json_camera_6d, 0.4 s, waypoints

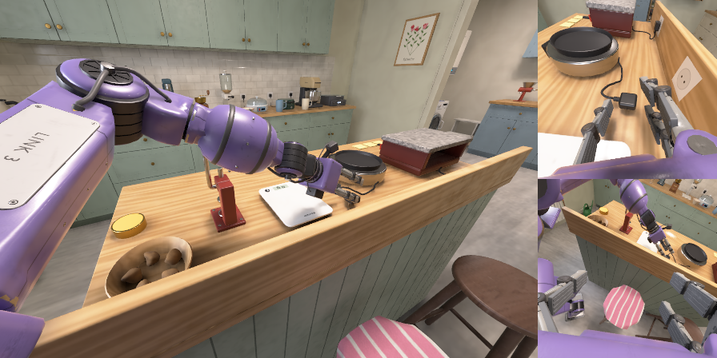R 307 46 42, -49 26 83, 74 -39 55, 128. L 236 27 596, 75 28 60, 59 14 -80, 56. Head 19 29. Camera 390, 0 -88 -48
{"right": {"position": [0.307, 0.046, 0.042], "rotation": [-0.466, -0.885, 0.001, 0.737, -0.387, 0.554], "gripper": 0.128}, "left": {"position": [0.236, 0.027, 0.596], "rotation": [0.308, -0.949, 0.066, 0.590, 0.136, -0.796], "gripper": 0.056}, "head": [0.331, 0.500]}

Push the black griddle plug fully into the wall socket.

{"right": {"position": [0.307, 0.046, 0.041], "rotation": [-0.466, -0.885, 0.001, 0.737, -0.387, 0.554], "gripper": 0.128}, "left": {"position": [0.258, 0.041, 0.619], "rotation": [0.308, -0.949, 0.066, 0.591, 0.136, -0.795], "gripper": 0.056}, "head": [0.329, 0.500]}
